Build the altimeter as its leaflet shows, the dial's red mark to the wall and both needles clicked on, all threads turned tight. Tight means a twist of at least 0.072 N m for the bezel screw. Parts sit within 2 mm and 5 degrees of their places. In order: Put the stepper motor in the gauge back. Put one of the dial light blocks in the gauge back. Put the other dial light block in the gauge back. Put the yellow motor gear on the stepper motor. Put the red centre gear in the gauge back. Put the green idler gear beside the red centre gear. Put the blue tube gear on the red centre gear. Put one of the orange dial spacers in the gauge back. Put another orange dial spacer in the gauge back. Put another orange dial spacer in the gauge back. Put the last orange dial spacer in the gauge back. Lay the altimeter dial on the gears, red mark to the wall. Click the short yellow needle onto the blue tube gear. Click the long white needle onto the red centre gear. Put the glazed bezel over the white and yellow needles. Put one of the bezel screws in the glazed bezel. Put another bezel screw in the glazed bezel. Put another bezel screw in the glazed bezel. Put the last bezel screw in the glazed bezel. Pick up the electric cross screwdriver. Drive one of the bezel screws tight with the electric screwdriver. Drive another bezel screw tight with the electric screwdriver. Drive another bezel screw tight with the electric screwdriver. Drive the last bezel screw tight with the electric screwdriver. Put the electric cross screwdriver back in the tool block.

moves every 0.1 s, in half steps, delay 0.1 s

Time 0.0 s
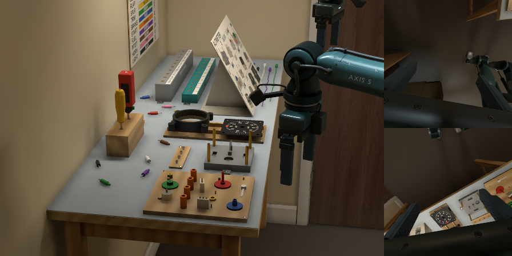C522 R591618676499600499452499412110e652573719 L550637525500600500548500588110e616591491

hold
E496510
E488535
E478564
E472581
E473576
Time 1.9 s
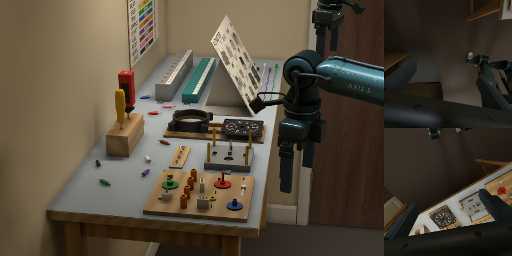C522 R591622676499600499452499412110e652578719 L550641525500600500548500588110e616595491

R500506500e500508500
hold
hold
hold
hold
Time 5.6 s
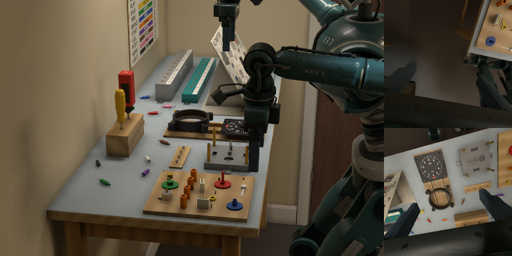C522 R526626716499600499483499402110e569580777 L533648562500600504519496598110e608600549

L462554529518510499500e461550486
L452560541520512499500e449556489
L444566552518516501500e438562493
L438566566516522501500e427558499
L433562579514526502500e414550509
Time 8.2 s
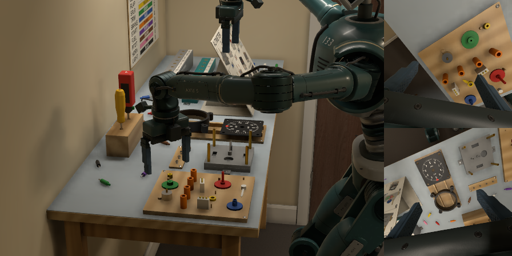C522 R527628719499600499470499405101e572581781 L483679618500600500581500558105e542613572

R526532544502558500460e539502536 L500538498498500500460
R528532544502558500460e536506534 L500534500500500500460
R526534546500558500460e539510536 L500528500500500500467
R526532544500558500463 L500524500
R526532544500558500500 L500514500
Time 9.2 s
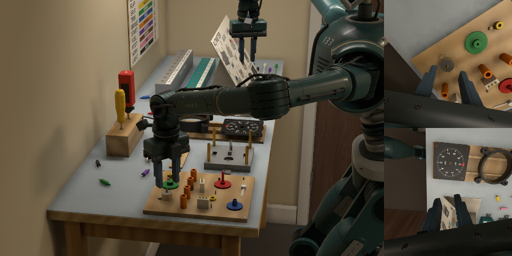C522 R543647745499600500400500491024e594588800 L483692618500600499581500558040e540617574

R514518524500532498500
R505506507
hold
hold
L496518501502500502500
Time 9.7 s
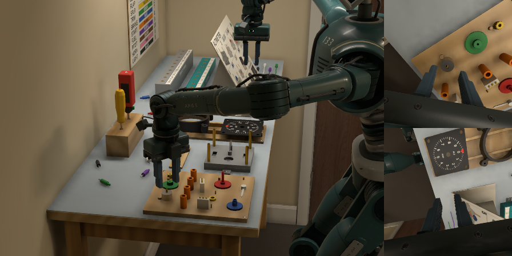C522 R546651751500600500401500517024e599592804 L483692618500600499581500558040e540617574

L494534501
L496538501
L500532500
L500518500
L500506500
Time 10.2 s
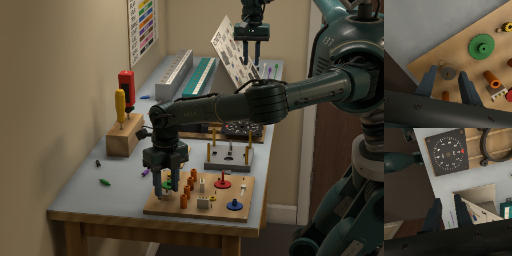C522 R546651751500600500401500516024e599592804 L482698618500600500581500558040e539621574

hold
L500500500500502500476
hold
hold
hold
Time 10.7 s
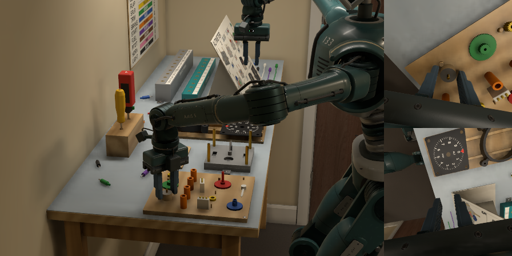C522 R546651751500600500401500516024e599592804 L482700618500600500582500557031e539621575

hold
hold
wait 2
L500488500
L503474504
L519456525500508500500e504476497
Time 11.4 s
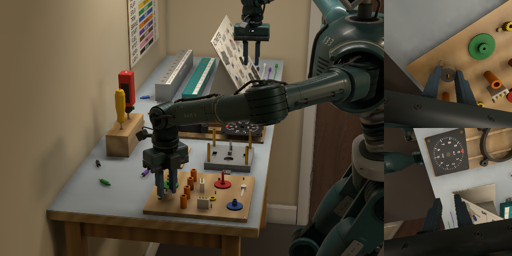C522 R546651751500600500401500516024e599592804 L482698618499600500582500557026e539621574

L535448549500518500500e502472500
L550458566500526500500e497474507
L558474577500530498500e490486514
L563484580500532498500e485490521
L561488583500534500500e484490523
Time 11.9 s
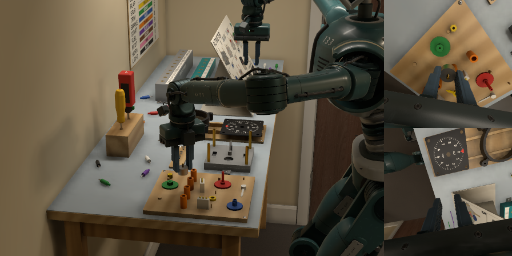C522 R546651751500600500401500516024e599592804 L494688634500600500592500539026e539615575

L563490584502534500500e479490532
L563492582502534498500
L561490583500534500500
L561490583500532500500
L563492584500532500500e472490560
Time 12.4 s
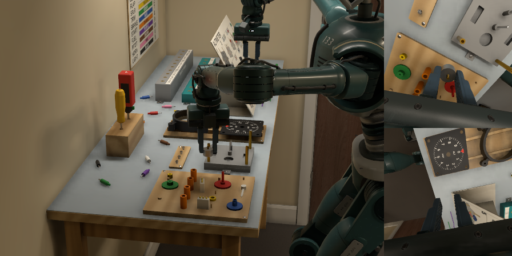C522 R546651751500600500401500516024e599592804 L509686655500600500599500510026e533612585

L560494579502532498500e475488565
L547510563502526498500e479500556
L532532543500518500500
L516550522
L503554506
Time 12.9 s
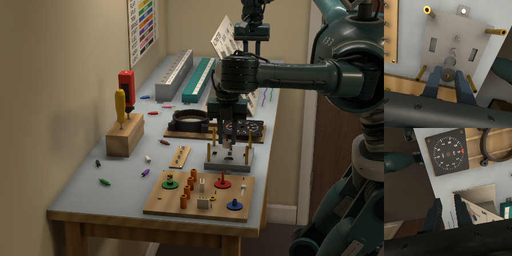C522 R546651751500600500401500516024e599592803 L524688673500600500599500485026e526612601

L500536500
hold
L500500500
hold
L500500498
L504506497
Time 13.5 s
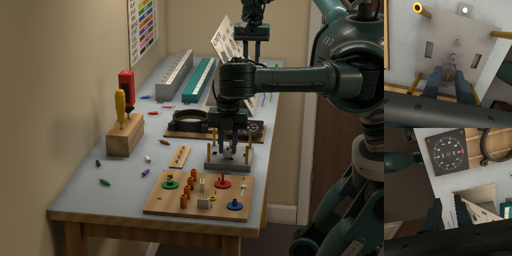C522 R546651751500600500401500516024e599592804 L524695674500600500599500484026e525616602

L505510495
hold
L502502500
hold
hold
L500504500498500500500
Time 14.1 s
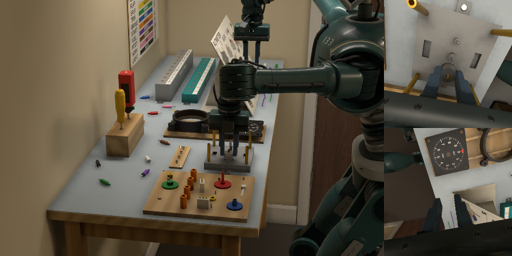C522 R546651751500600500401500516024e599592804 L525697673500600500599500484026e526617602

L500510500
L500514500
L500512498
L500506498
hold
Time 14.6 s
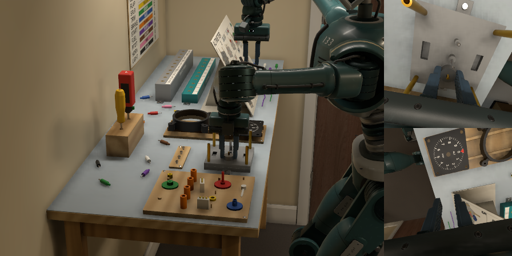C522 R546651751500600500401500516024e599592804 L525699673500600500599500484026e525619603

L500502500
hold
L500500498498500498510
L500500498498500500509
L500500500500500500500
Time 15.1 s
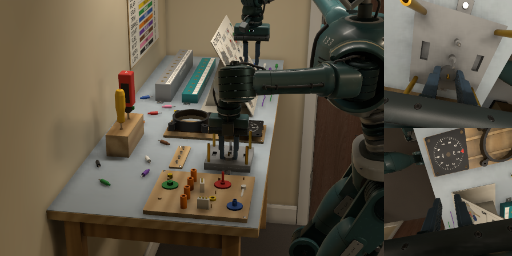C522 R546651751500600500401500516024e599592804 L525700673500600499599499484028e525619603

hold
L500496500
L500484500
L498468500
L497444496
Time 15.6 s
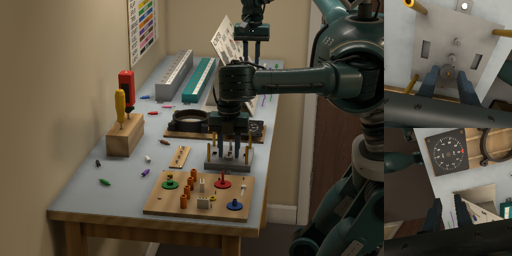C522 R546651751500600500401500516024e599592804 L525697673501600499599499484035e525618603

L496432489500500500484e510456478
L481452459500496500500
L468480431500494500500
L461498417500492500500
L461506415500490500500
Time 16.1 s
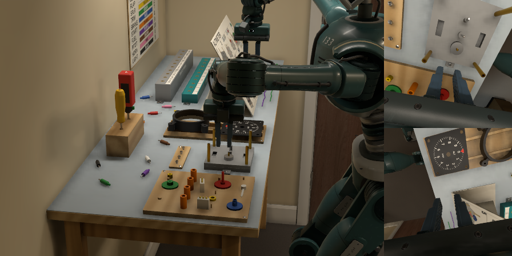C522 R546651751500600500401500516024e599592804 L520686662500600499599500487019e529611593

L461508415500492500500
L461508415500492500500e537504443
L461508415500492500500e539502444
L461510417500492500500e535508455
L468518431498492500500
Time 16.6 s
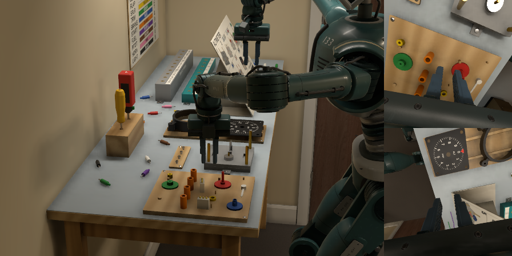C522 R546651751500600500401500516024e599592804 L510688641500600500600500495019e540613575

L477524447498494500500
L487518472
hold
L500500500
hold
L500502500
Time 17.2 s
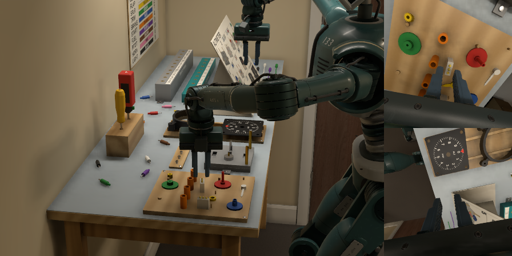C522 R546651751500600500401500516024e599592803 L505692630501600499600499499019e544616569

L502514502500500502500
L504530501502500502500
L502534500
L500530500
L500518500
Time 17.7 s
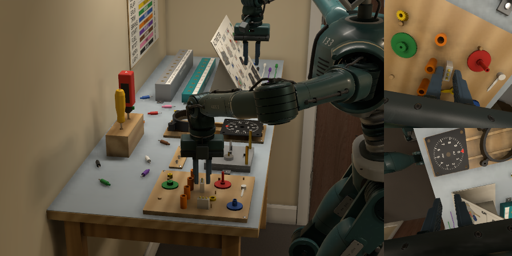C522 R546651751500600500401500516024e599592803 L505698630500600500600500499019e544618569

L500506500
hold
L500500500500502500481
hold
hold
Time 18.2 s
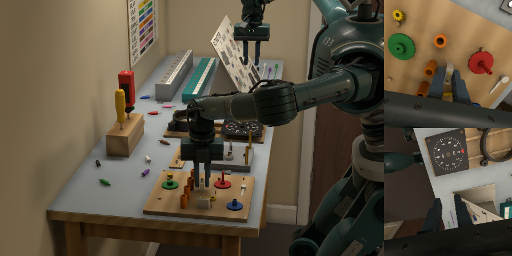C522 R546651751500600500401500516024e599592803 L505699630500600500600500498012e543619570

hold
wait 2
L500488500
L500472502
L501448508
L503430518e500470502
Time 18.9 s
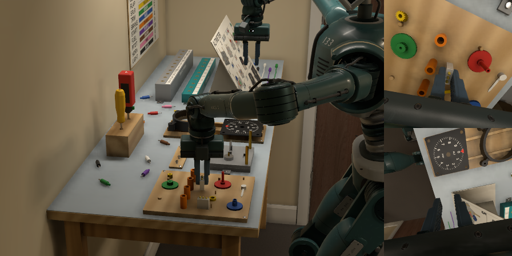C522 R546651751500600500401500516024e599592803 L505696630500600500600500498011e544618569

L508440545500502500500e484466523
L513462577500508500500
L518476592498510500500
L516480595500508500500
L516486595500508500500
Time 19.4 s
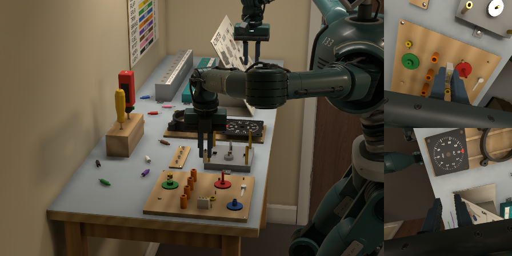C522 R546651751500600500401500516024e599592803 L507684642499600500600501494011e538611578

L516488595502508500500e462486574
L516492595502508500500
L516502595500508500500
L515530585500508500500
L512552571502506502500
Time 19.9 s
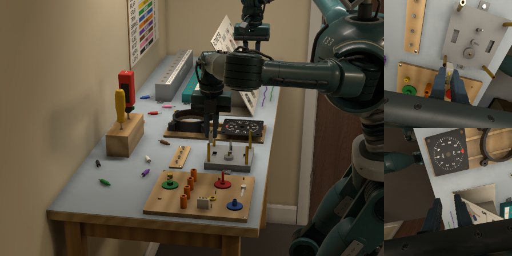C522 R546651751500600500401500516024e599592803 L513681671500600499599500486011e527609599

L508566545
L505566528500502500500e490532536
L500540512500502500500e496512521
Le499502506
L500500500
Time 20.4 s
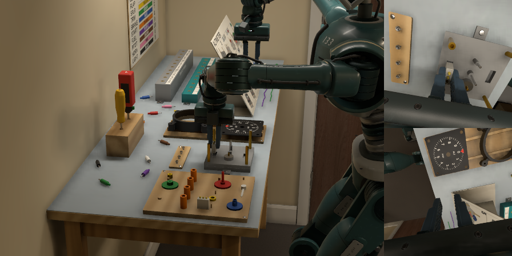C522 R546651751500600500401500516024e599592803 L515695683499600500598501482011e524617612

hold
hold
L502504498
L503506495
L504506497
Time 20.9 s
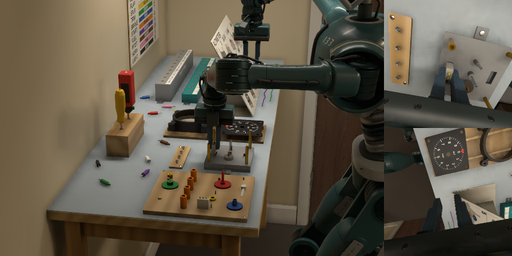C522 R546651751500600500401500516024e599592804 L515696683499600500598501482011e524617612

hold
L500500500
hold
L498500500502498500500
L498504500
L500510500
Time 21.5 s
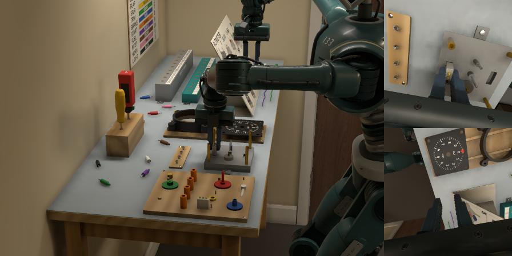C522 R546651751500600500401500516024e599592804 L515697682499600501599501483011e524617611

L500512500
L498512500
L498508500
hold
hold
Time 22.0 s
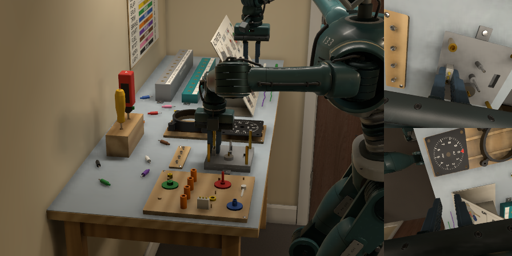C522 R546651751500600500401500516024e599592804 L515699682500600501599501483011e523619611

L500500500500500500510
L500500500500500500508
hold
hold
L500498500
L500480500
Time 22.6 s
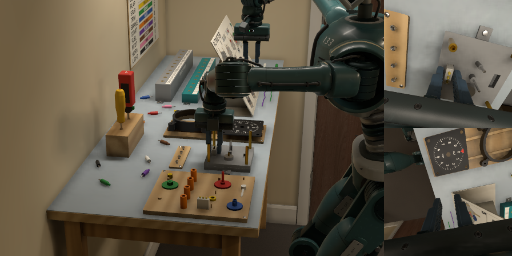C522 R546651751500600500401500516024e599592804 L515699682500600501599501483019e523619611

L500458498500498500505
L497438482500490500500
L495430460500480498500
L492448432500462498500e521468431
L490476410500448500500e527478422
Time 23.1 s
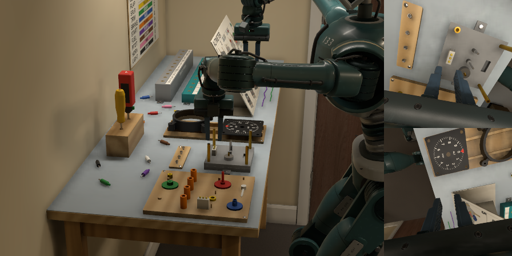C522 R546651751500600500401500516024e599592804 L514685676500600501600500495024e525613606

L489496402498446498500e532494415
L489504402498448498500e537498419
L489506402500444500500
L489508402500438500500
L488512398498438498500
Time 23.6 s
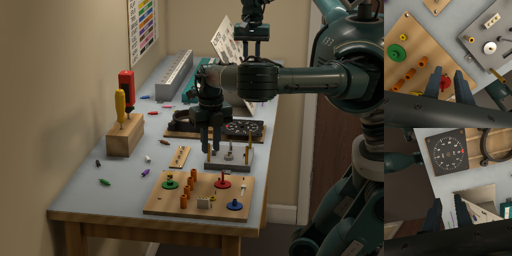C522 R546651751500600500401500516024e599592804 L511684650500600501589500546024e535610583

L488512398498440498500
L488512398500440498500e556510437
L488512397500440500500e559506443
L486510399498442500500e556512450
L489512402498444498500
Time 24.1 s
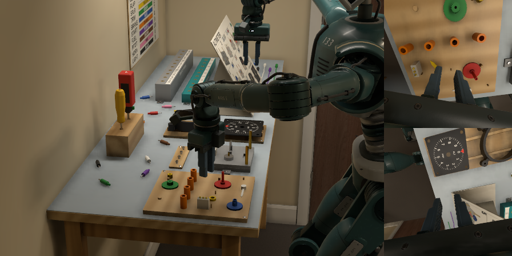C522 R546651751500600500401500516024e599592804 L508687624500600501553499585024e550614564

L492520420500454498500
L494526444500468500500
L495518472498484500500
L499506492498496500500
hold
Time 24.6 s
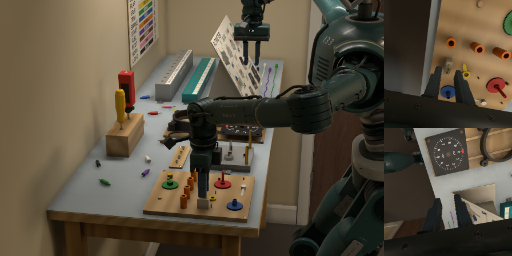C522 R546651751500600500401500516024e599592804 L506692606501600501519499598024e560618557

hold
R500500500 L500514502500502500500
L498528502500504500500
L498534500
L498530500
L500516500
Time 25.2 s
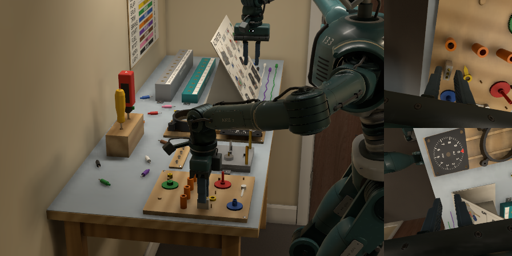C522 R546651751500600500401500516024e599592804 L506696606501600500520500598024e558619557

hold
hold
L500500500500500502476
hold
hold
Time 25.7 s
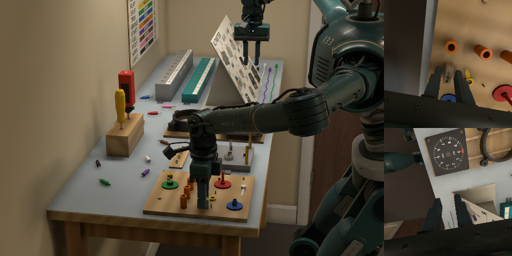C522 R546651751500600500401500516024e599592804 L506699606500600500520500598023e558619557

hold
hold
hold
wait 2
L500490500
L503476504500502500500
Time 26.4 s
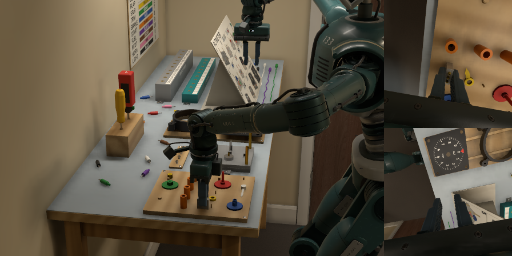C522 R546651751500600500401500516024e599592804 L506699606500600500520500598011e558620557

L510462521500512500500
L517456542500526500500
L527462564500540498500e478478516
L534474579500548498500
L537478585500550500500
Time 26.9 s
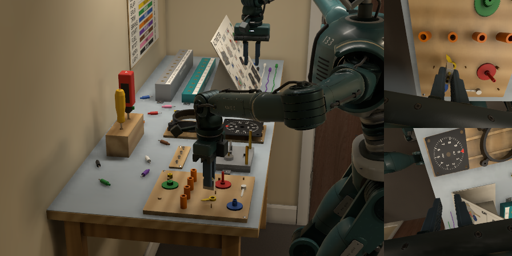C522 R546651751500600500401500516024e599592804 L510689617500600500542500591011e557616558

L540480588500550500500
L540482588500554500500
L540484588500556500500e452478549
L538482589502556500500e451476557
L538482589502556498500e450478565
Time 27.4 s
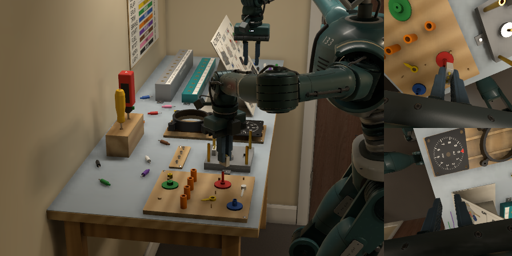C522 R546651751500600500401500516024e599592804 L520685638500600500578501562011e544612570

L537484587500556498500
L537486587500558500500
L537492587502554500500
L537500587502548500500
L534526577502542500500
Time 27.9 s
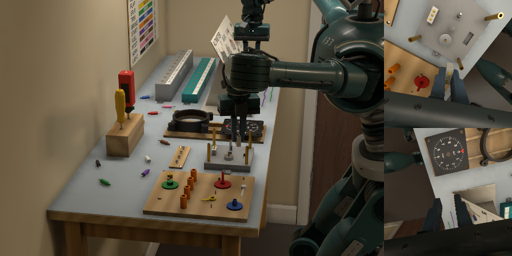C522 R546651751500600500401500516024e599592803 L532681665500600499600500509011e531608590

L528552566502538500500e472520574
L520566545502526500500e480530558
L513564526500516502500
L504540511500508502500
L500514502
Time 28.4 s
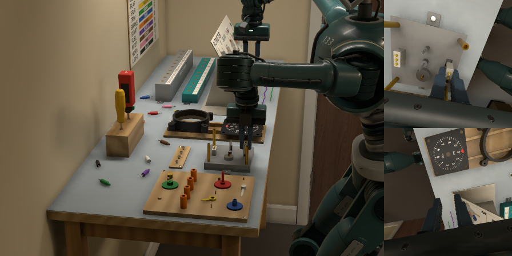C522 R546651751500600500401500516024e599592804 L538695678500600499598500482011e524614608

hold
hold
L500508500500498498500
L498514500
L498516500500498500500
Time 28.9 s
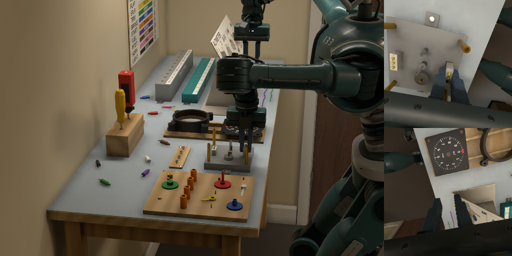C522 R546651751500600500401500516024e599592804 L538697678501600500598499482011e524616609

L500514500
hold
L500502500
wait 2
L500500500500500500510
L500500500500500500508
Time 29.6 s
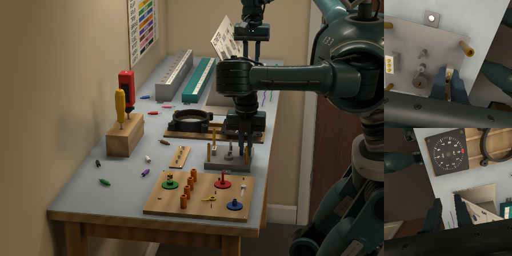C522 R546651751500600500401500516024e599592804 L538699678500600500599500483011e524617610

hold
hold
L500490500
L500472500
L491454495500500500505
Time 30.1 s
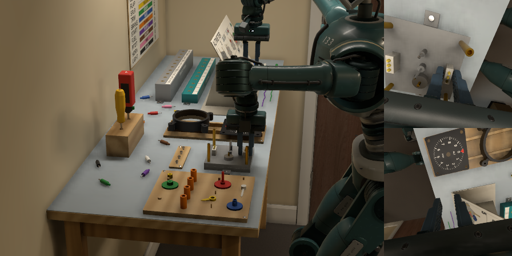C522 R546651751500600500401500516024e599592804 L538698678500600500599500483019e524617609

L475444486
L455448473
L435462463
L423476457e516488453
L419486453e515494459
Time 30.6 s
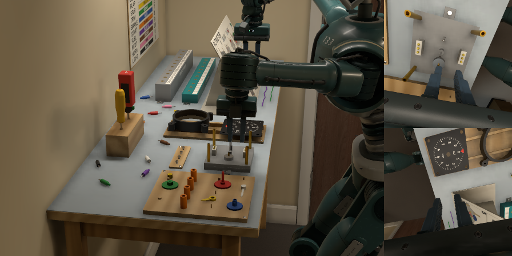C522 R546651751500600500401500516024e599592804 L528686673500600500599500483024e527611600

L417494454500500500500e514504461
L417500454e511506470
L417508454e507508481
L419516453e504512487
L419522455500498500500
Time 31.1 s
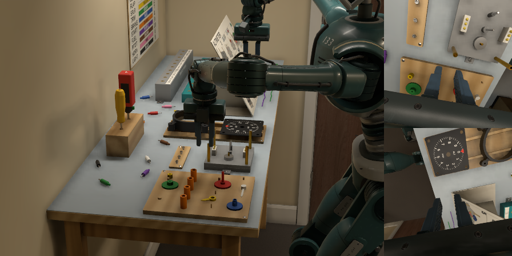C522 R546651751500600500401500516024e599592804 L508684661501600500599499483024e530611591

L421526455
L428530458
L442536468
L462530480
L484514493
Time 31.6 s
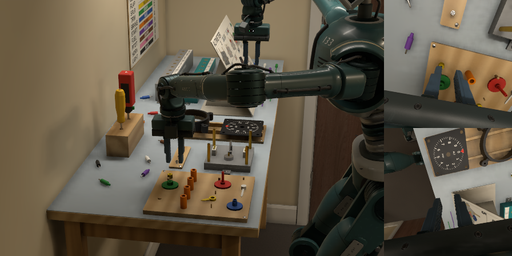C522 R546651751500600500401500516024e599592804 L485692649501600500599499484024e529618591

L498502498500500502500
hold
L500500500
L499510504
L500526512
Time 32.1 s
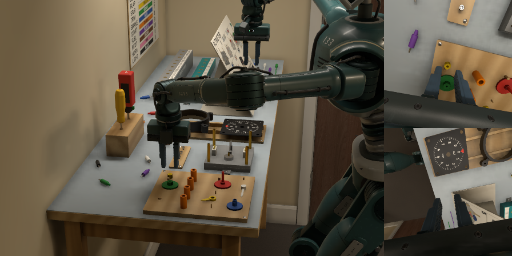C522 R546651751500600500401500516024e599592804 L483694648501600500599499484024e529619591

L500536514
L501536508500502502500e496508511
L500526502e497502507
L500510500500500500500e498506502
Le500504500
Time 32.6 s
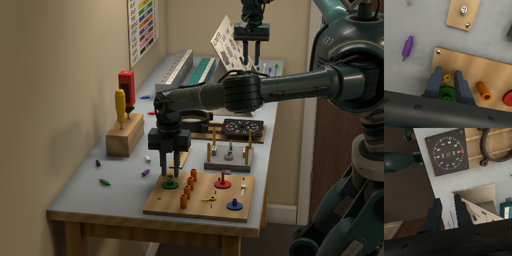C522 R546651751500600500401500516024e599592804 L483702650500600500599500483024e528621594

hold
L500500500500500500476
L500500500
hold
hold
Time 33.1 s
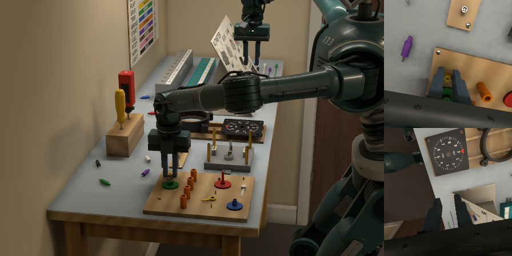C522 R546651751500600500401500516024e599592804 L483702650500600500599500483016e528622594

hold
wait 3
L500488500
L504474501
L523456514500502500500
L545446527500506500500
